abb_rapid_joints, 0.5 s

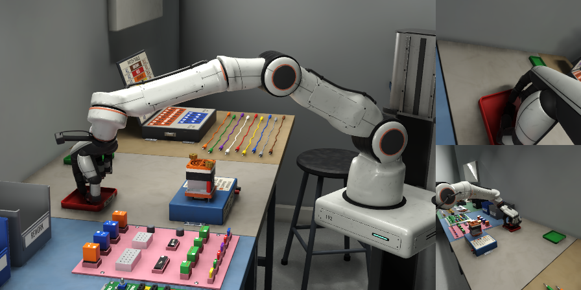R joints 25 53 52 -63 86 66, 693 -437 829, 0 1 -100, -25 -97 -1, 19, tips 24 39 154, 24 93 157, 9 64 89, -14 61 80, -31 59 73. Torso joints 387. Base. Camera 1481 871 1434, -66 -69 -29, -73 69 1
MoveAbsJ [25.2,53.0,51.7,-63.0,85.5,65.8], vmax, fine, tool0;
g_MoveTo 18.9;
Set_thumb [23.7,38.7,154.4];
Set_index [24.3,93.5,156.6];
Set_middle [9.2,64.2,88.7];
Set_ring [-14.1,60.5,80.0];
Set_little [-31.0,59.3,72.5];
Set_torso [386.7];
Set_base [0.0,0.0,0.0];

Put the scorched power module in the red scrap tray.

MoveAbsJ [25.0,46.5,54.5,-63.9,89.5,62.0], vmax, fine, tool0;
g_MoveTo 33.6;
Set_thumb [19.1,27.5,163.9];
Set_index [21.7,105.7,165.1];
Set_middle [9.2,61.0,101.0];
Set_ring [-14.0,58.9,88.7];
Set_little [-30.6,56.5,80.3];
Set_base [0.1,0.0,0.0];
